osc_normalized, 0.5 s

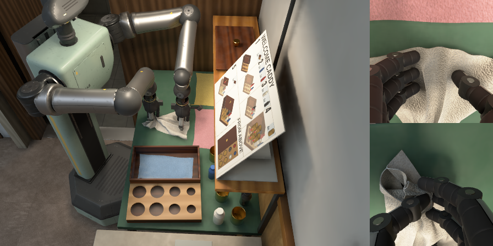R 303 146 838, -6 13 -99, -39 91 14, 0, tips 0 -11 143, 23 -6 142, 0 7 148, -23 -2 144. L 449 185 818, 0 1 -100, 33 -94 -1, 40, tips 0 35 145, 23 -23 146, 0 -23 147, -23 -21 147. Base. Camera 908 -696 2065, -28 55 -78, 89 45 0

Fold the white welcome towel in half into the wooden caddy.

[0.000, 0.000, 0.000, 0.000, 0.000, 0.000, 1.00, 0.000, 0.000, 0.000, 0.000, 0.000, 0.000, 0.000, 0.000, 0.000, 0.000, 0.000, 0.000, 0.000, 0.001, -0.010, 0.000, 0.000, 0.000, 0.89, 0.000, -0.103, -0.028, 0.000, 0.064, -0.013, 0.000, 0.071, -0.013, 0.000, 0.071, -0.013, 0.000, 0.000, 0.000]
